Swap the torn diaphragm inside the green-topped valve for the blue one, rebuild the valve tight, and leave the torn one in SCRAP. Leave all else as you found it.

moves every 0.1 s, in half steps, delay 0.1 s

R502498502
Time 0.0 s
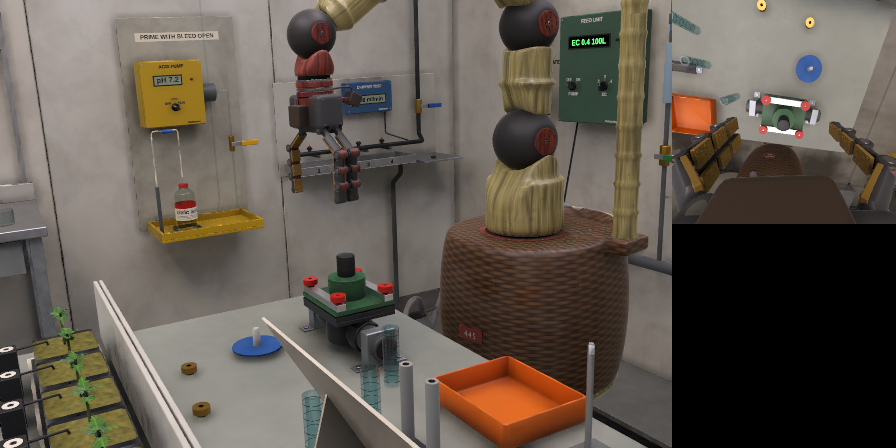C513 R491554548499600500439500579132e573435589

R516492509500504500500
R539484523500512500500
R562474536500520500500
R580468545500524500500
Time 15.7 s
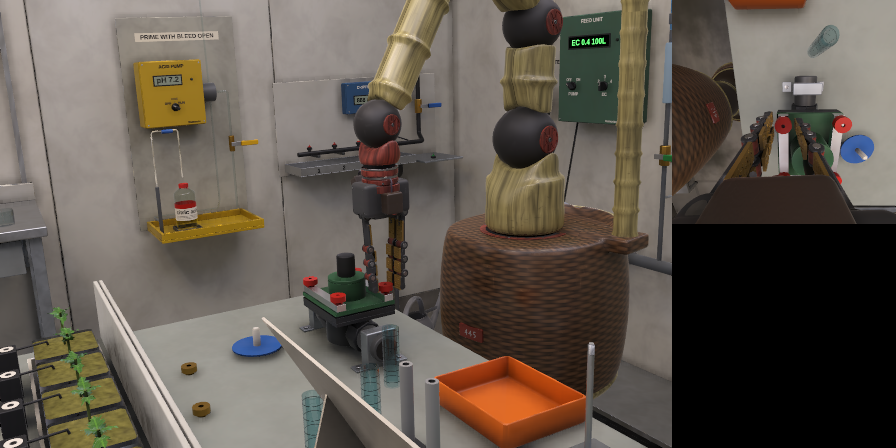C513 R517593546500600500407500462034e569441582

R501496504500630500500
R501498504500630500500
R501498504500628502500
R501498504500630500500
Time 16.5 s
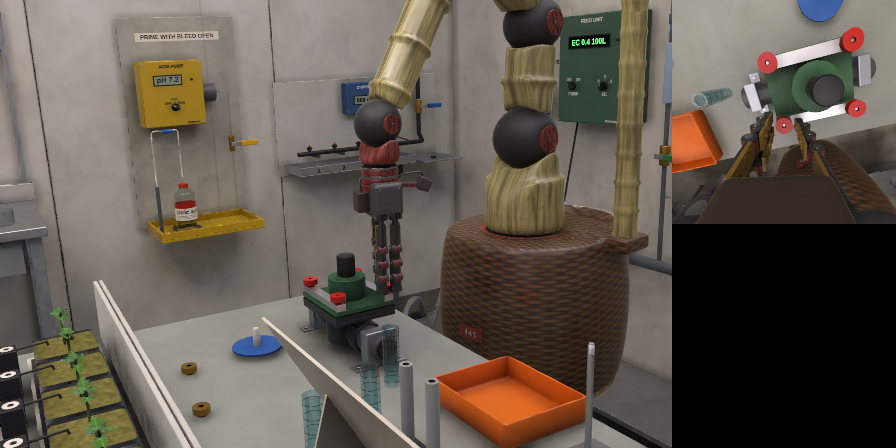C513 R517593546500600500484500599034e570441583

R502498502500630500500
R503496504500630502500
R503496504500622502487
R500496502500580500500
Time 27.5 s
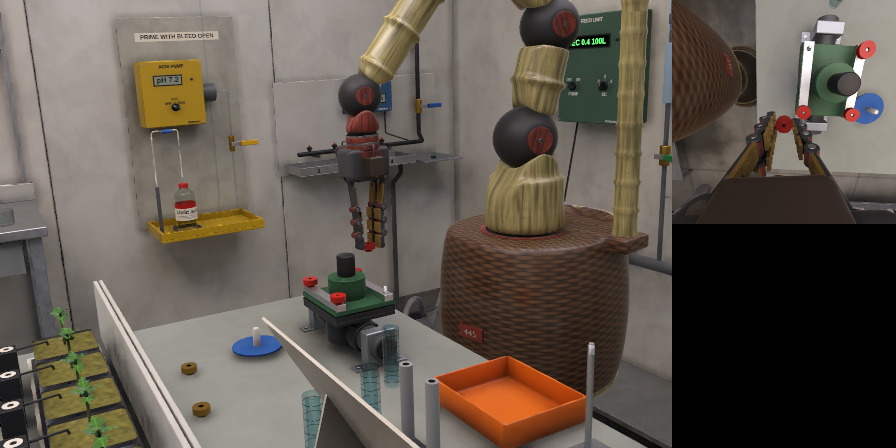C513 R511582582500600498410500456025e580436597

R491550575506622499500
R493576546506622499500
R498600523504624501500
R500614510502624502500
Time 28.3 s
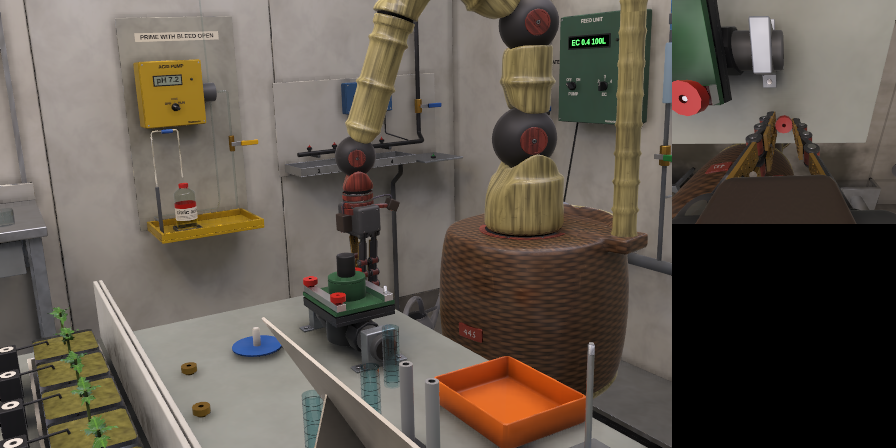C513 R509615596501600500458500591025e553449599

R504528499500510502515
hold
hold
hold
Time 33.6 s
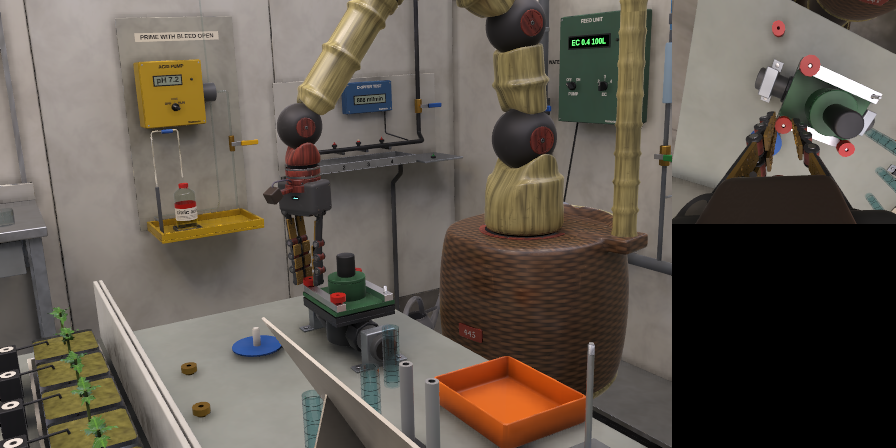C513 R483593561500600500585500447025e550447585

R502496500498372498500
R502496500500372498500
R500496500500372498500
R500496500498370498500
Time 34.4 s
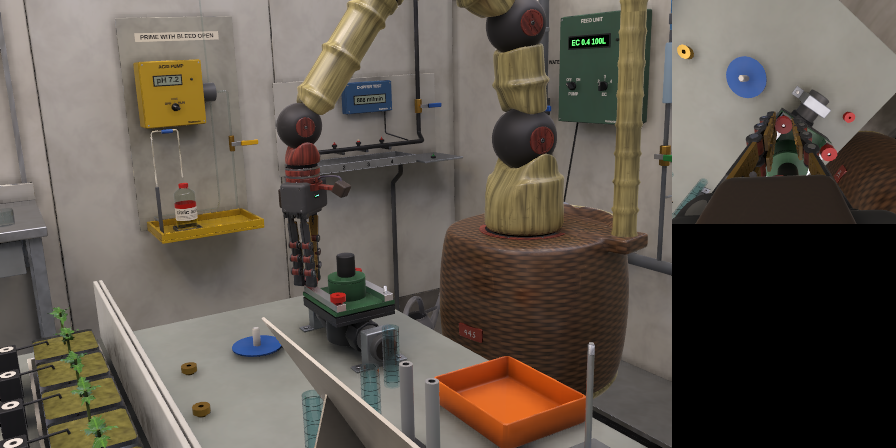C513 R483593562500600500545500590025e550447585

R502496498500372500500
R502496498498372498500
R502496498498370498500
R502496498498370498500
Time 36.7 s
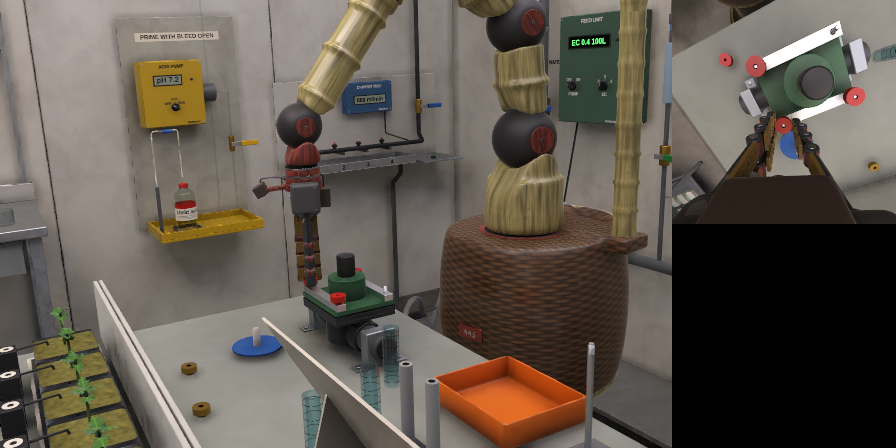C513 R483593561500600500510500400025e550447585

hold
hold
hold
R502498502500528500500
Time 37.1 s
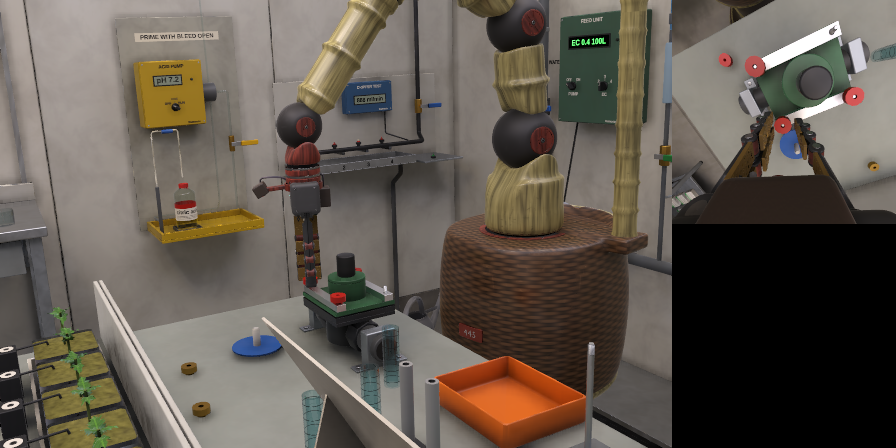C513 R483593561500600500510500400034e550447585

R502498502500574500500
R502498502500612500500
R500496502500628500500
R500496502500630502500
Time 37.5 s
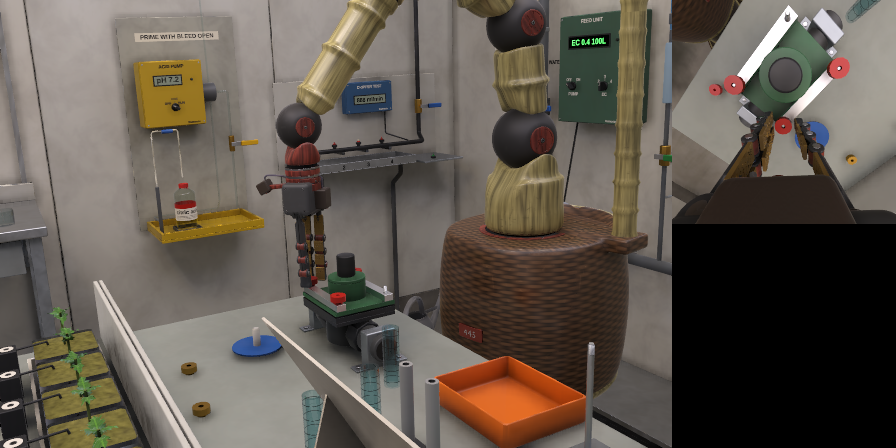C513 R483593561500600500457500410034e550447585

R500496502502630502500
R502498502502628500500
R502498500500628500500
R502498502500630500500
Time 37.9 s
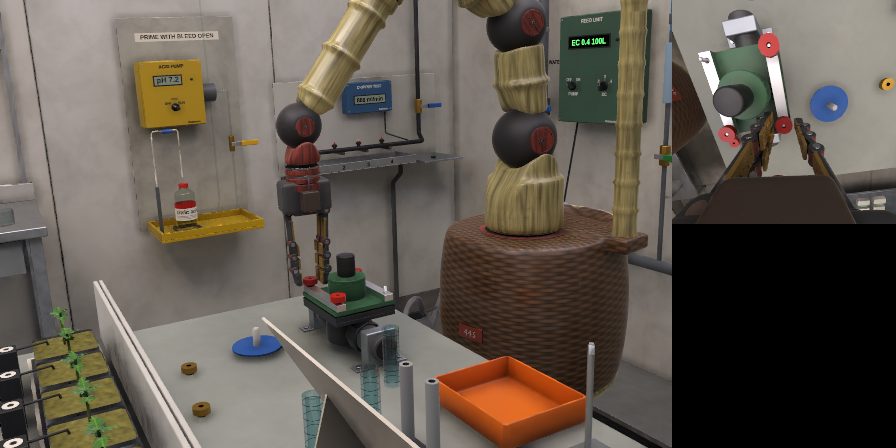C513 R483593561500600500403500477034e550447585

R502496502500630500500
R502496502502630500500
R500496502502628502500
R502498502502628502500
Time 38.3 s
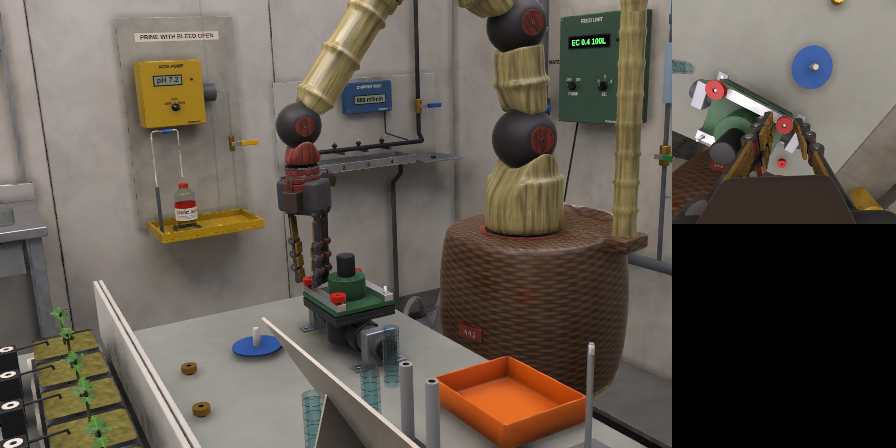C513 R483593561500600500415500553034e550447585

R502496502500630500500
R502496502500630500500
R502496502500630500500
R502498502500628500500
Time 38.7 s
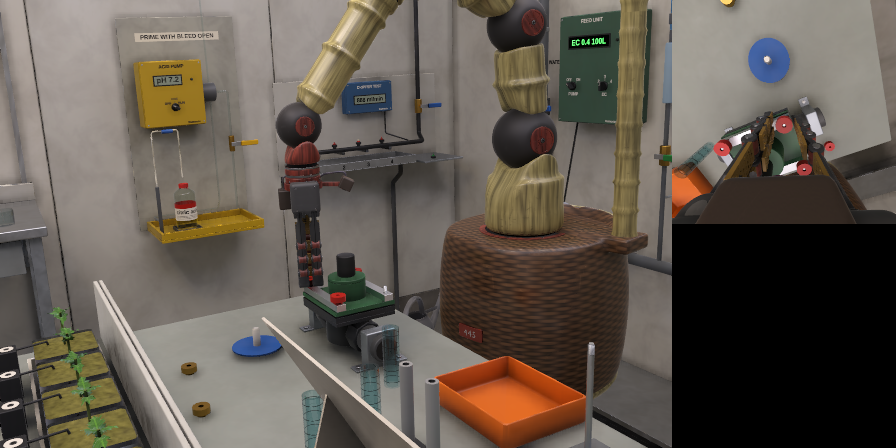C513 R483593561500600500500500600034e550447585

R502498500500630500500
R502498500502630500500
R504496499502630500500
R502496502500602502487
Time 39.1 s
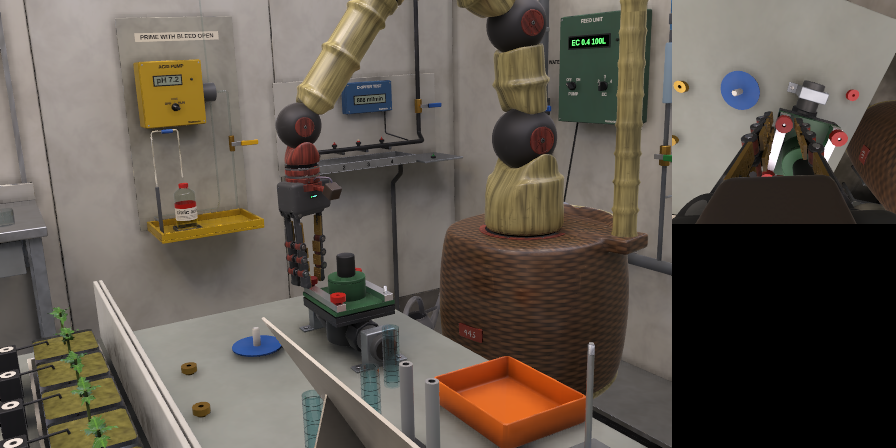C513 R483593561501600500578500562034e550447585

R502496502500554502500
R502498502500516500500
hold
hold
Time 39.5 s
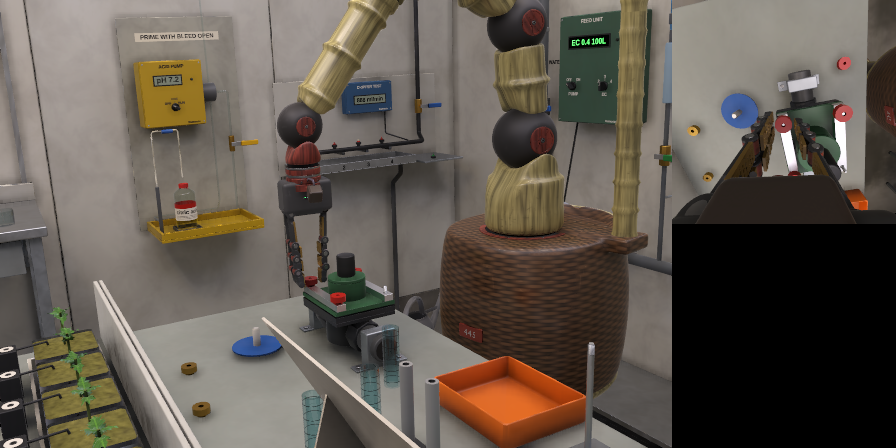C513 R483593561500600500595500531032e550447585

hold
hold
R502496502500500500493
hold
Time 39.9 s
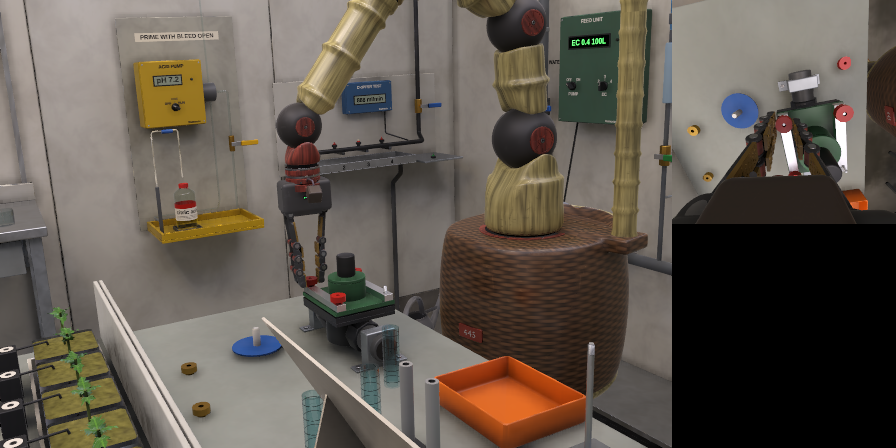C513 R483593561500600500595500531025e550447585

hold
R502496502500474500500
R502496502500426500500
R502496502500386500500
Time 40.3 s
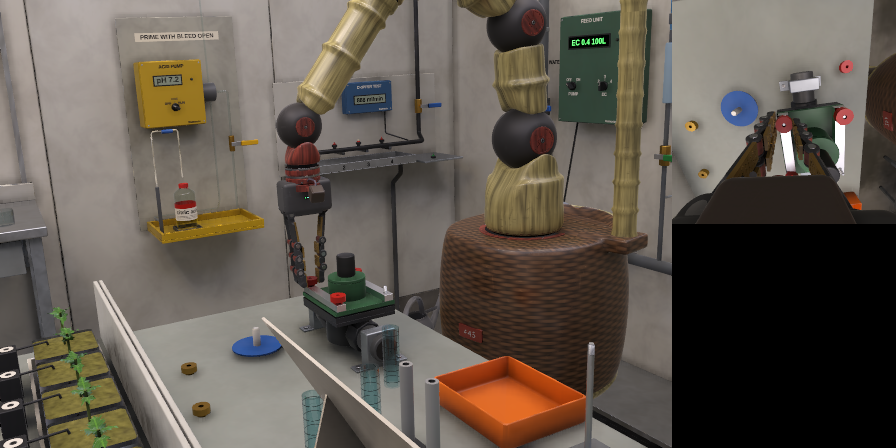C513 R483593561500600500591500542025e550447585

R502496502500372500500
R500496502498370500500
R500496502498370498500
R500496500500372498500
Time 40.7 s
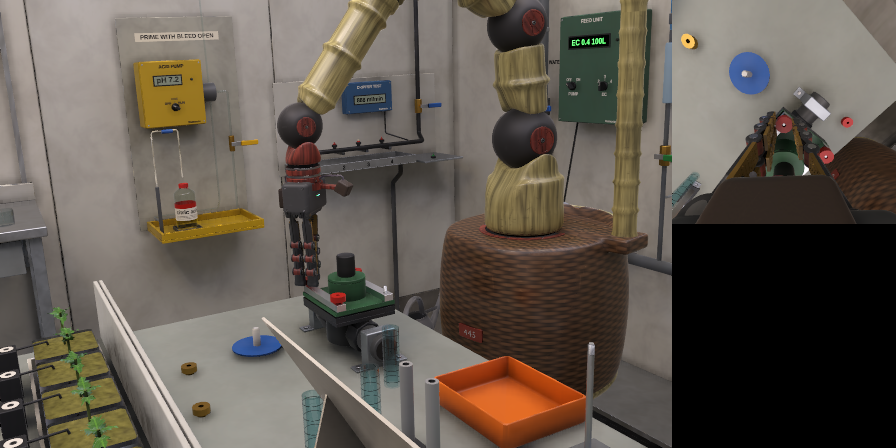C513 R483593561500600500525500597025e551447585

R500496500500372500500
R500496500498370500500
R500496500498370500500
R500496498498370500500
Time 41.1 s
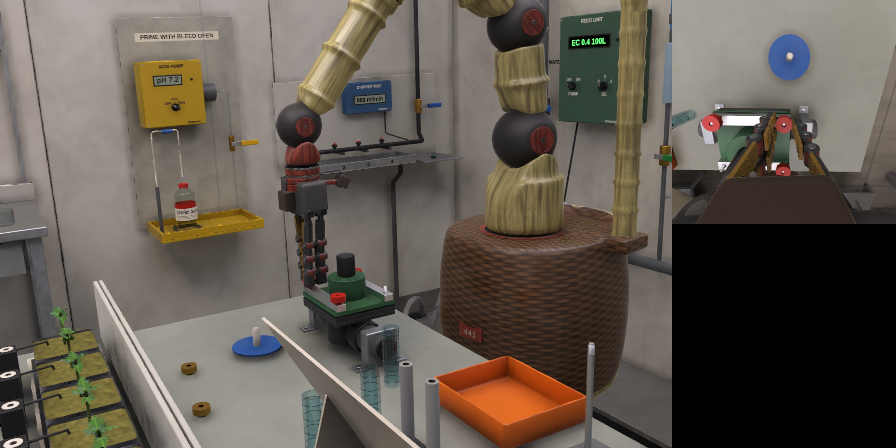C513 R483593562500600500450500587025e550447585

R500496498498370500500
R500496498498370500500
R500496498498370498500
R501496496498370498500
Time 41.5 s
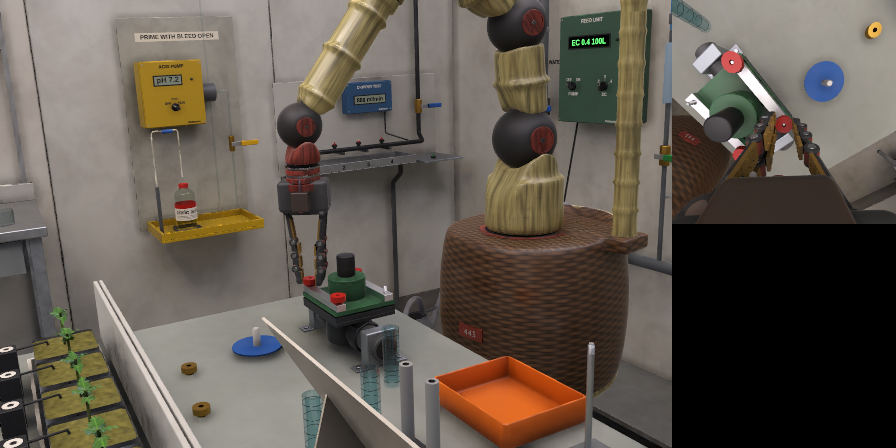C513 R483593562500600501400500503025e550447585

R501496496498372498500
R501496496498372500500
R503496495498370498500
R504496497498370498500
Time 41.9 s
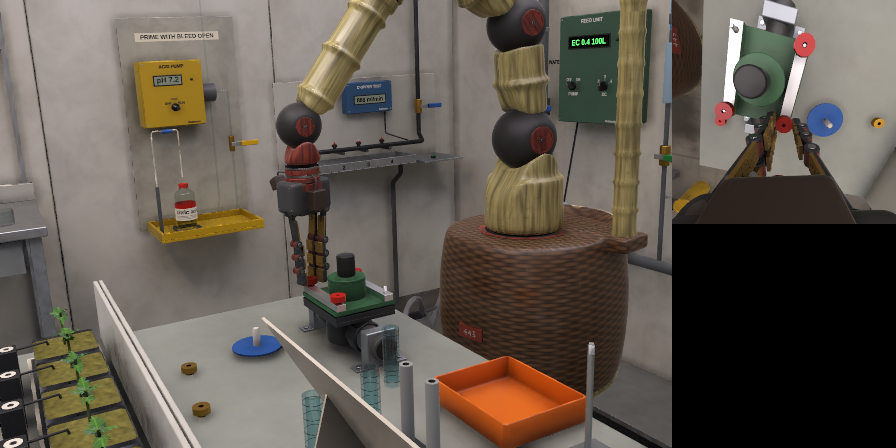C513 R482593562500600501435500424025e550447585

R504496497498370498500
R504496497498398500510
R505496497498444500509
hold
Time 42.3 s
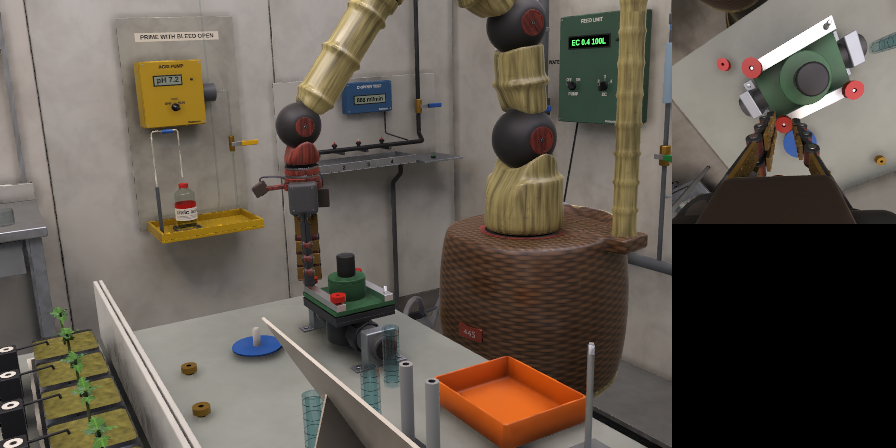C513 R482593561500600501507501400025e550447585

hold
hold
hold
hold
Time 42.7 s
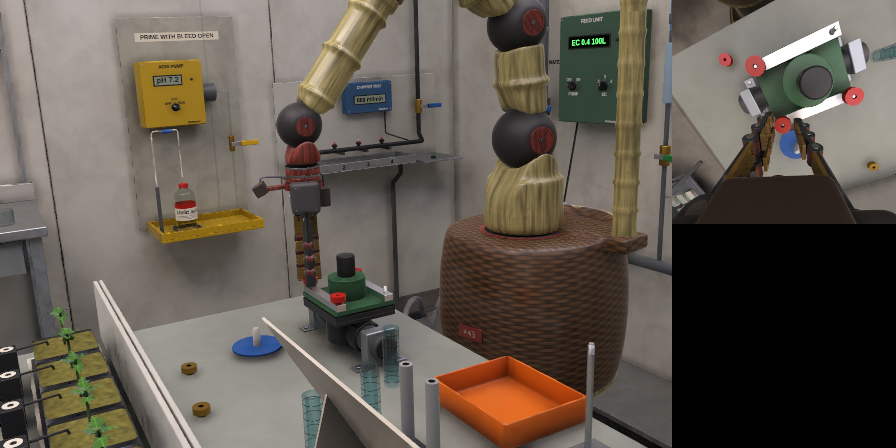C513 R483593561500600500510500400034e551447585

hold
hold
hold
hold
R500496502500550500500
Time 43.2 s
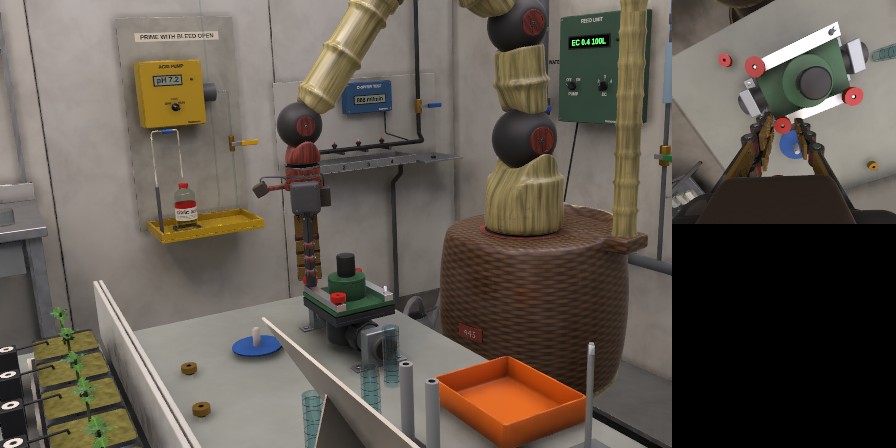C513 R483593561500600500510500400034e551447585

R500496502500600500500
R500498502502628500500
R500498502502628500500
R500498502502628500500
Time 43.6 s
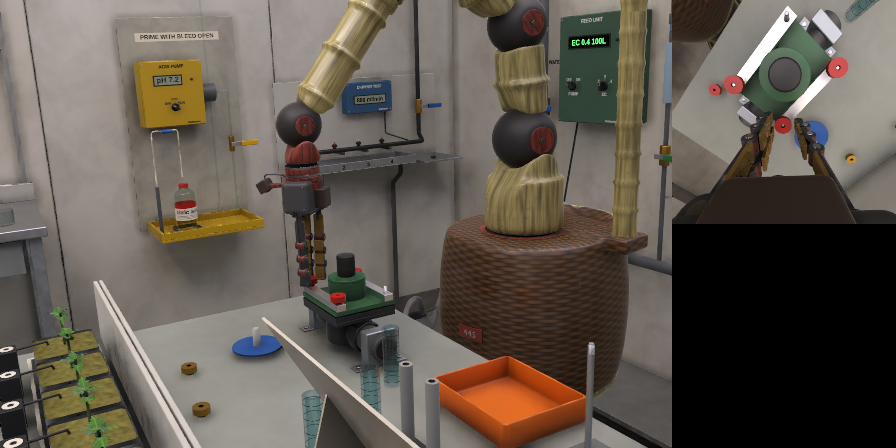C513 R483593561500600500457500410034e550447585

R502496502500630502500
R502496502500630502500
R502496502500630502500
R500498502502630500500
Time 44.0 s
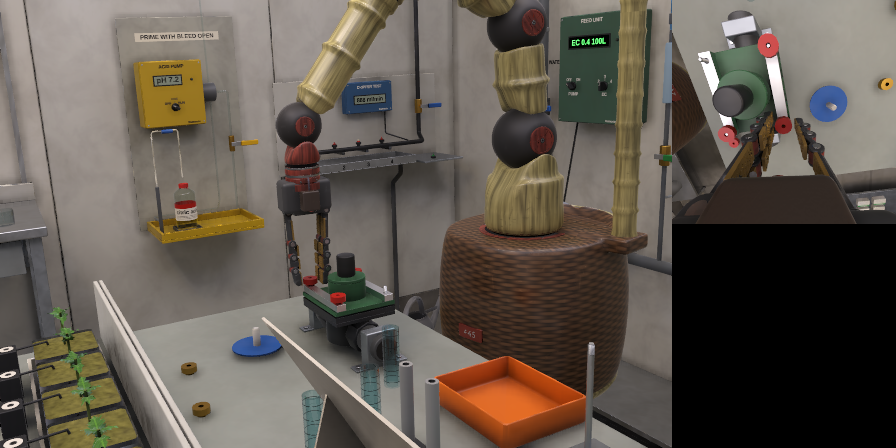C513 R483593561500600500403500478034e551447585

R502498502502630500500
R502498502500628500500
R502498502500628500500
R502498502500630500500
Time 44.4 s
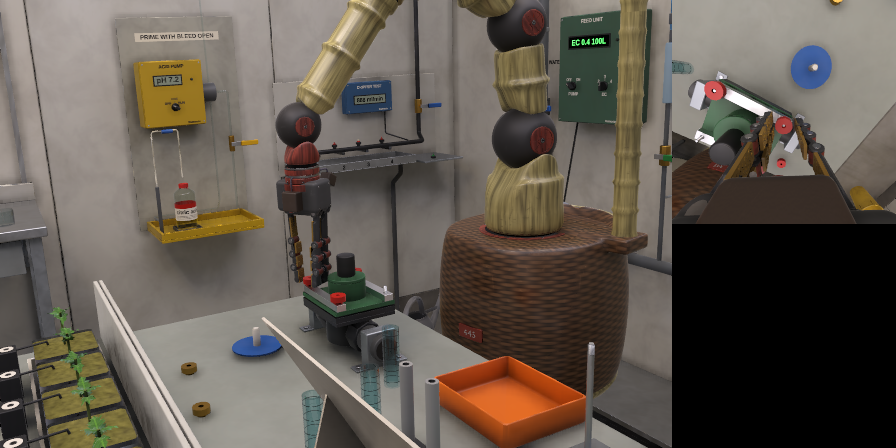C513 R482593561500600500415500553034e550447585

R502496502500630500500
R502496502500630500500
R502496502502628500500
R502498502502628500500
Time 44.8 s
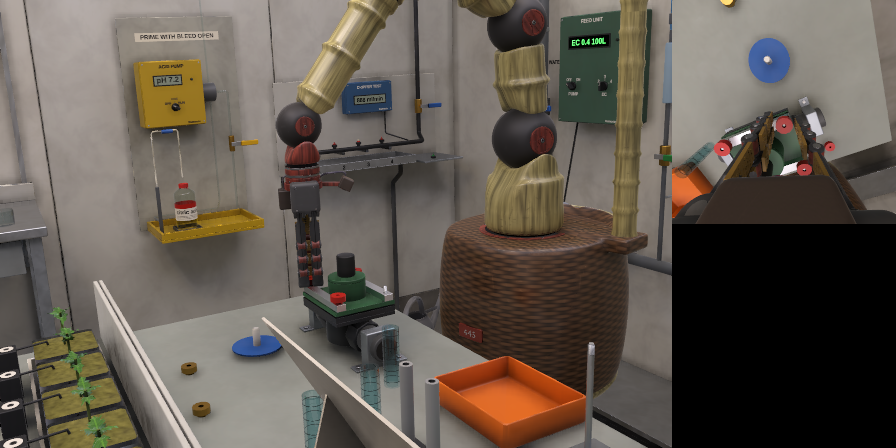C513 R483593561500600500500500600034e551447585

R502498502502630500500
R502498502500630502500
R502496500500622502487
R504496499500580500500
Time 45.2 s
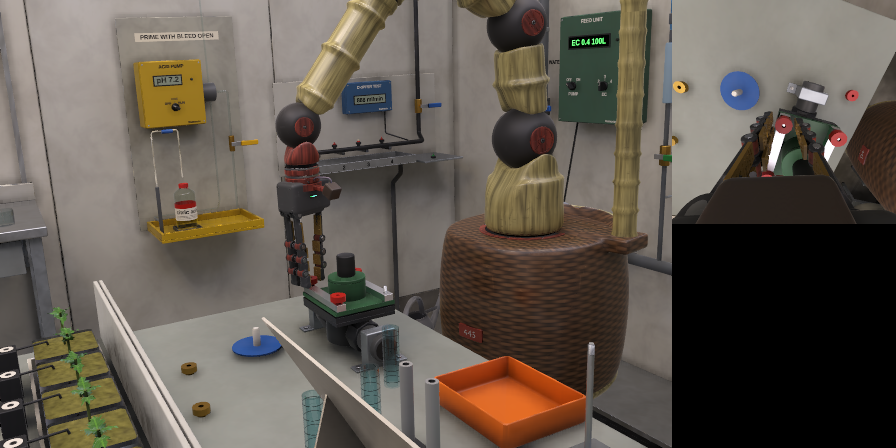C513 R483593562500600500578500562034e550447585

hold
hold
R500498502
hold
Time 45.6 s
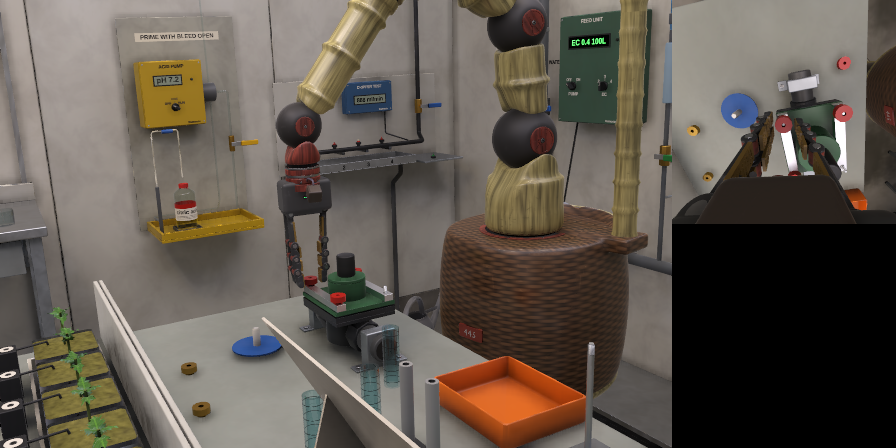C513 R483593561500600500595500531033e550447585

hold
hold
hold
R500496502500500502494
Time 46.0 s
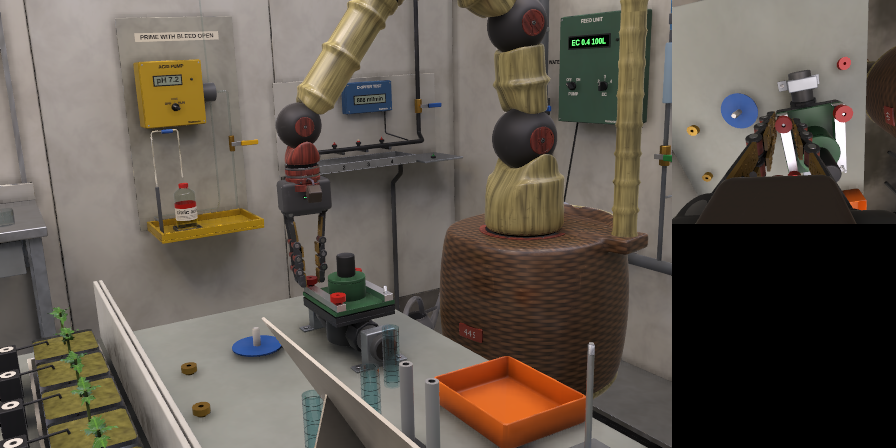C513 R483593561501600500595500532025e550447585

R500496502500492502500
R500496502500450500500
R500496502500404500500
R500496502498378500500
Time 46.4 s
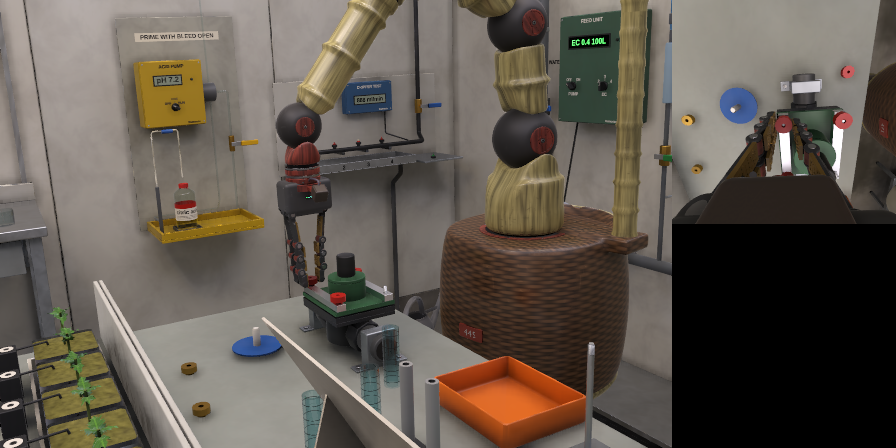C513 R483593561500600500586500551025e550447585

R500496502498372500500
R500496502498370500500
R500496500498370500500
R500496500498370500500
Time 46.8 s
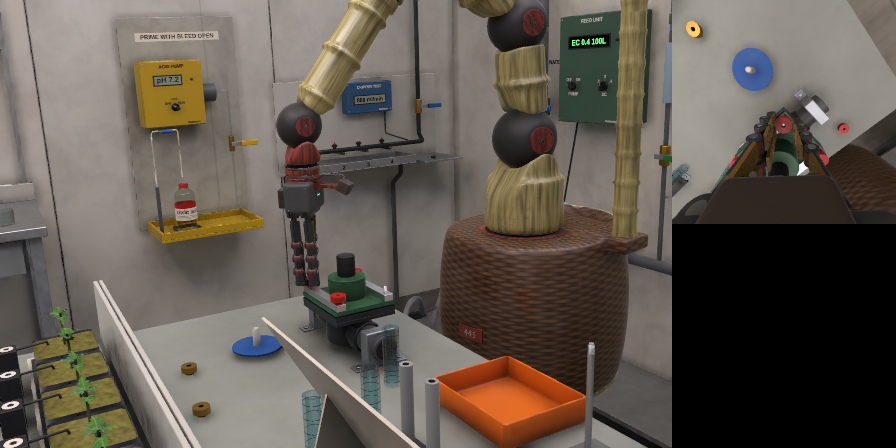C513 R483593562500600500515500599025e550447585

R500496500498372500500
R500496500498370500500
R500496500498370498500
R500496498498370498500
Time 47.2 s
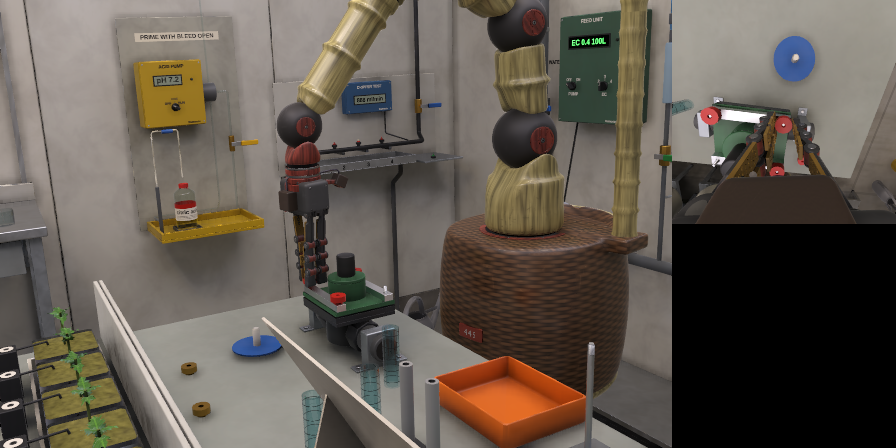C513 R483593562500600501432499573025e550447585

R500496498498372498500
R500496498498372500500
R502496498498370500500
R502496498498370500500
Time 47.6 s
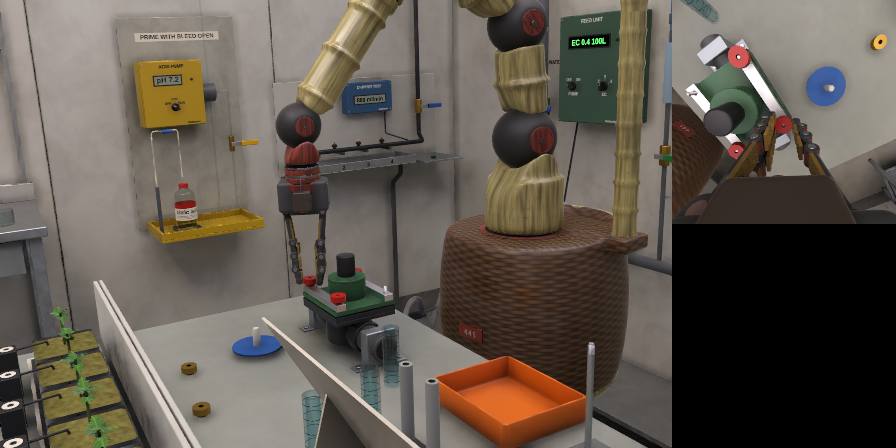C513 R482593562500600500400500493025e550447585

R502496498498370500500
R502496498498370498500
R502496500498370498500
R504496499498372500500
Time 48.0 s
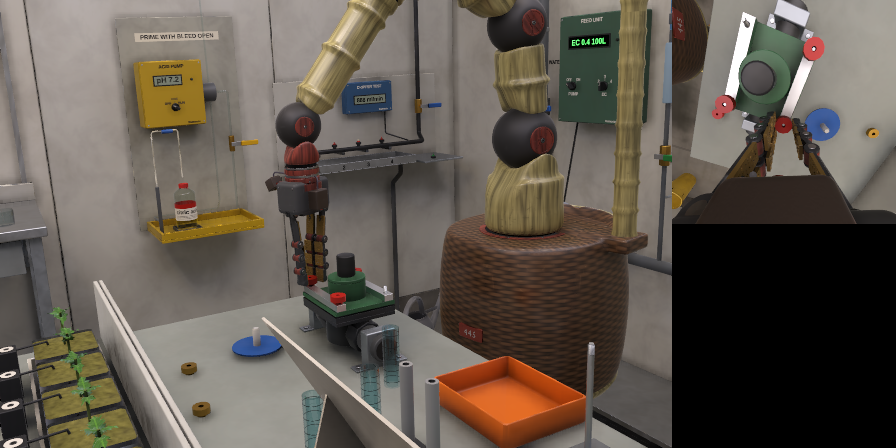C513 R482593561500600500444500417025e550447585

R504496499498380500510
R504496499498420500509
R502496500498466500500
hold
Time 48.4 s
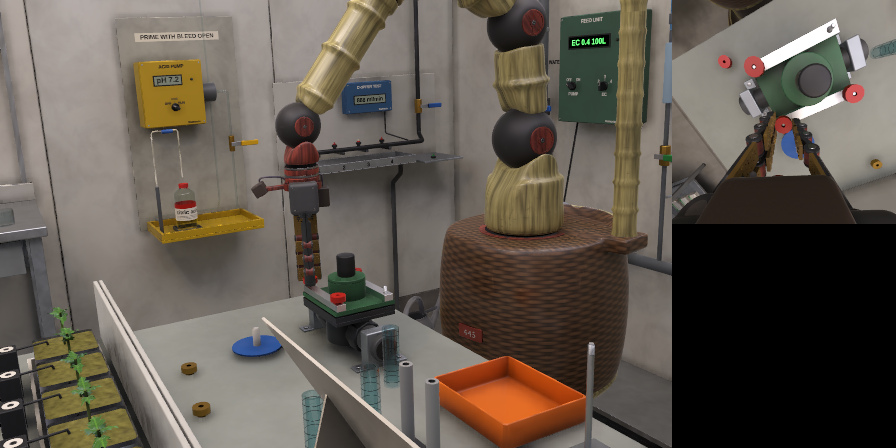C513 R482593561500600500509500400025e550447585

hold
hold
R502498502500500500500
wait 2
R502496502500550500500
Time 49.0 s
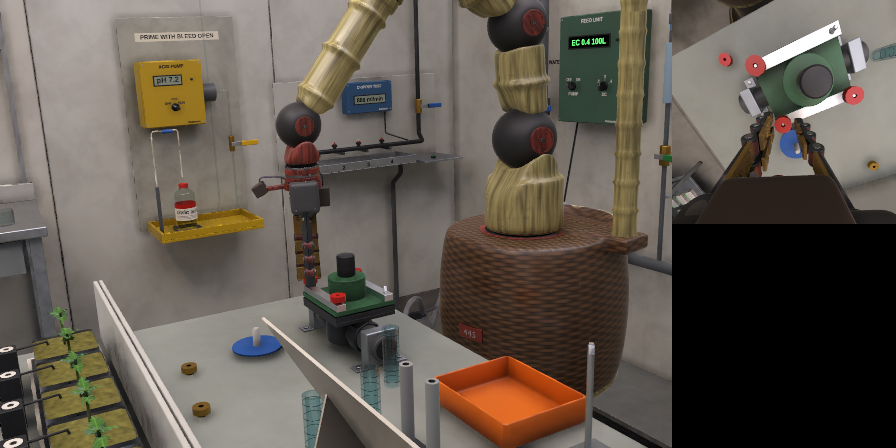C513 R482593561500600500510500400034e550447585

R502496502500600500500
R502496502500628500500
R502498502502628500500
R500498502502630500500
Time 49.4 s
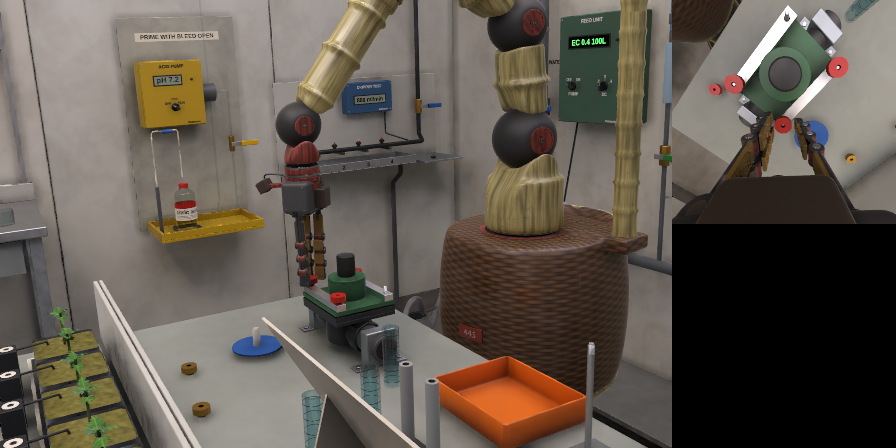C513 R483593561500600500457500410034e551447585

R500498502502630502500
R500496502500630502500
R502496502500628500500
R502496502500628500500
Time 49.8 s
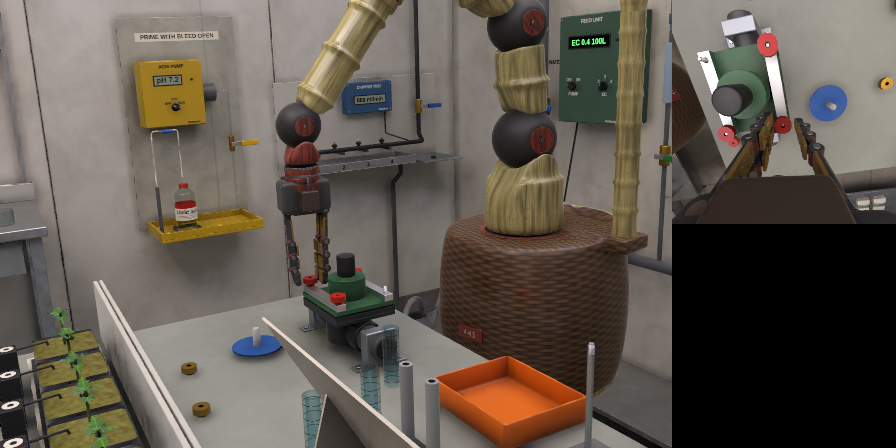C513 R482593561500600500402500478034e551447585

R502498502502630500500
R502498502502630500500
R502498502500630500500
R502496502500630500500
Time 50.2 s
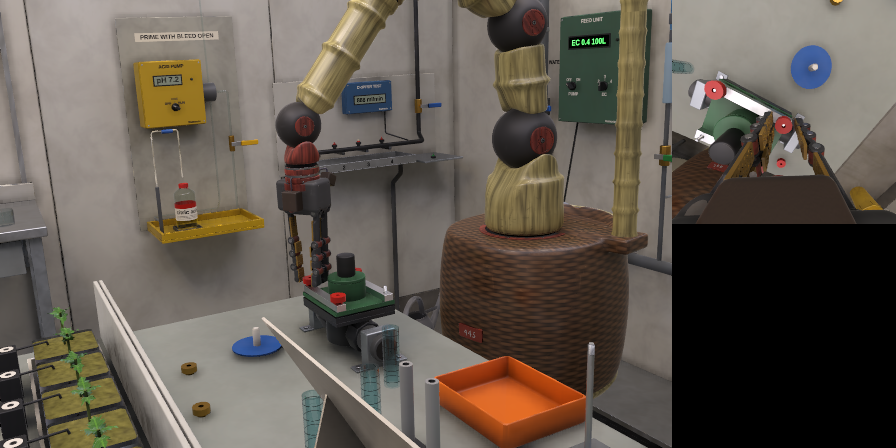C513 R482593561500600500422500562034e550447585

R504496501500630500500
R502496502502628500500
R502498502502628500500
R502498500502628500500
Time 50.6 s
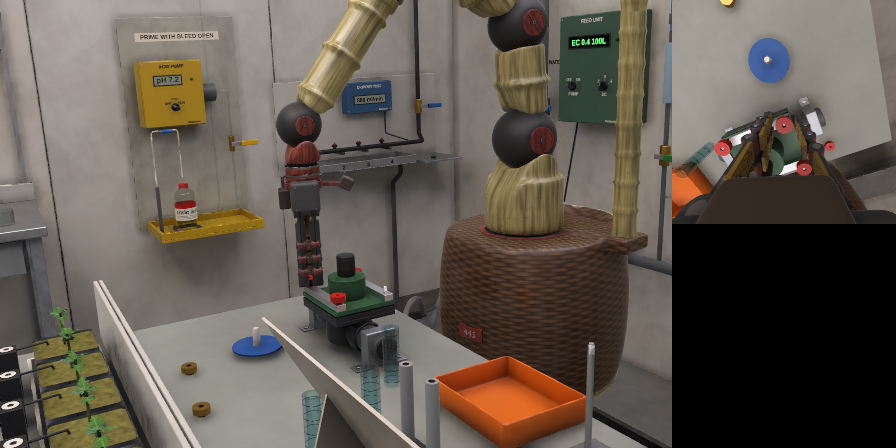C513 R483593562500600500500500600034e551447585

R504498499500630502500
R504496501500630502500
R502496502500622500487
R500496502500580500500
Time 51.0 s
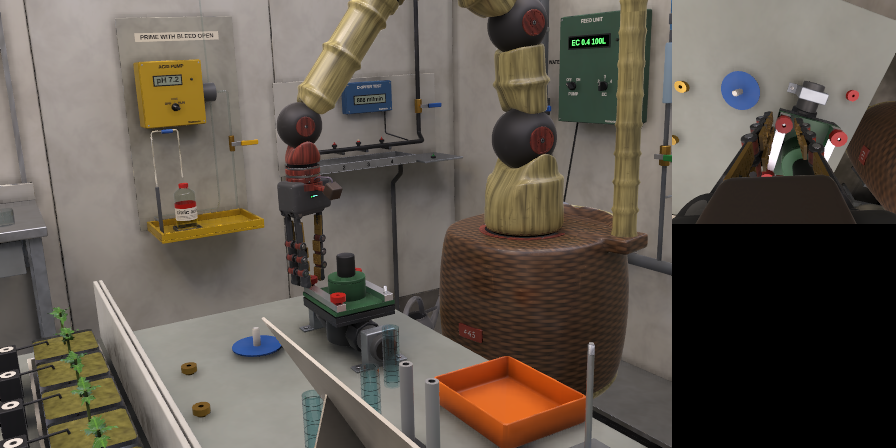C513 R483593561500600500578500562034e551447585

hold
hold
R504498499500500500500
hold
